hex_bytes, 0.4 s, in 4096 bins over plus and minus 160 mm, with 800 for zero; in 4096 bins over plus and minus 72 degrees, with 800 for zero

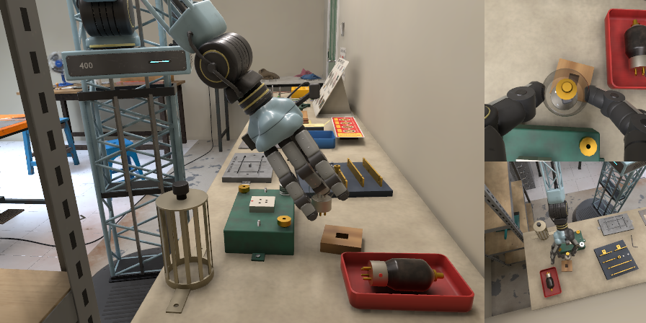R 133 251 641, 60 80 -8, -12 0 -99, 40, tips 0 -33 175, 30 96 176, 0 30 177, -30 95 176. Base. Camera 380, -1 31 95, 100 5 0

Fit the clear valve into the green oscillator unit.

75C79D6C69197F9692D50800800800800800800800800800800800800800800800
